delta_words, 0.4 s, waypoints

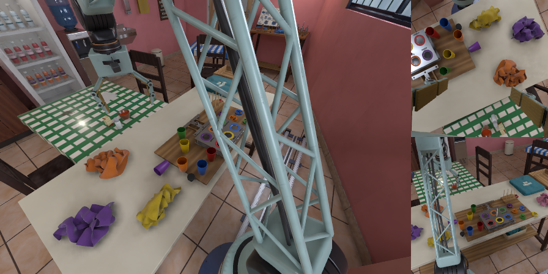R -337 405 603, 0 100 0, -93 0 -38, 176. Base. Head -22 44. Camera 700, 0 70 71, 100 0 0

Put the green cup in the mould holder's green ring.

R right 60 down 47 away 26 ccw 1 close 53 B500500500 E501500
